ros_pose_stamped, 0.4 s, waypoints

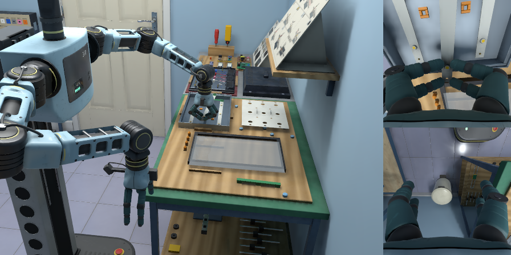R 373 -290 114, 0 0 -100, 0 100 0, 112, tips 19 -66 131, 19 66 131, -19 66 131, -19 -66 131. L 498 378 52, 0 -1 -100, 99 -12 0, 8, tips 19 12 108, 19 -12 108, -19 -12 108, -19 12 108. Base. Camera 592 -1045 777, -9 88 -47, 99 11 2
right_pose: {position: {x: 0.3729, y: -0.2899, z: 0.1143}, orientation: {x: 0.000, y: -1.000, z: 0.000, w: 0.001}}
right_gripper: {position: 0.1117}
right_thumb: {thumb_x: 0.0186, thumb_y: -0.0659, thumb_z: 0.1311}
right_index: {index_x: 0.0186, index_y: 0.0657, index_z: 0.1312}
right_middle: {middle_x: -0.0186, middle_y: 0.0657, middle_z: 0.1312}
right_ring: {ring_x: -0.0186, ring_y: -0.0657, ring_z: 0.1312}
left_pose: {position: {x: 0.4979, y: 0.3778, z: 0.0521}, orientation: {x: 0.750, y: 0.662, z: -0.004, w: 0.001}}
left_gripper: {position: 0.0078}
left_thumb: {thumb_x: 0.0186, thumb_y: 0.0120, thumb_z: 0.1082}
left_index: {index_x: 0.0186, index_y: -0.0120, index_z: 0.1082}
left_middle: {middle_x: -0.0186, middle_y: -0.0121, middle_z: 0.1083}
left_ring: {ring_x: -0.0186, ring_y: 0.0119, ring_z: 0.1084}
base: {forward: 0.0000, left: 0.0000, turn_left: 0.000}

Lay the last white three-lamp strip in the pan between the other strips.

right_pose: {position: {x: 0.3731, y: -0.2898, z: 0.1142}, orientation: {x: 0.000, y: -1.000, z: 0.000, w: 0.001}}
left_pose: {position: {x: 0.5020, y: 0.4031, z: 0.0261}, orientation: {x: 0.713, y: 0.701, z: 0.001, w: -0.001}}
left_gripper: {position: 0.0000}
left_thumb: {thumb_x: 0.0186, thumb_y: 0.0070, thumb_z: 0.1051}
left_index: {index_x: 0.0186, index_y: -0.0031, index_z: 0.1021}
left_middle: {middle_x: -0.0186, middle_y: -0.0041, middle_z: 0.1024}
left_ring: {ring_x: -0.0186, ring_y: 0.0039, ring_z: 0.1024}
